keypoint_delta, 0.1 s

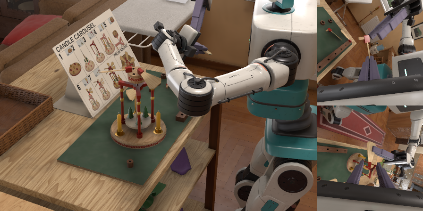R 130 771 1725, -23 63 -74, -20 -78 -59, 44. L 153 810 1650, 52 45 72, 51 -85 16, 2. Base. Camera 1109, 0 53 85, 100 0 0

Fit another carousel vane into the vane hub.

R497511488500500500500500501 L500500500498504499502496501
